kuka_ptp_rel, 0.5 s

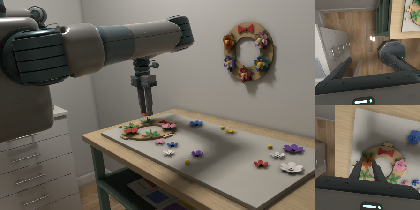R joints 94 2 -102 80 -85 79 -99, 607 95 73, 0 -1 -100, -7 -100 1, 37. L joints 17 113 -5 129 115 -86 34, 353 475 273, 0 0 -100, 0 -100 0, 128. Torso joints 681. Base. Camera -174 -881 401, 64 73 -23, 74 -67 -9

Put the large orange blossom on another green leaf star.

R: PTP_REL {A1 -0.02, A2 -0.25, A3 -0.04, A4 -0.29, A5 0.08, A6 0.20, A7 -0.04}
R: GRIP(36.3)
L: PTP_REL {A1 0.05, A2 -0.05, A3 -0.08, A4 -0.06, A5 -0.03, A6 -0.03, A7 -0.07}
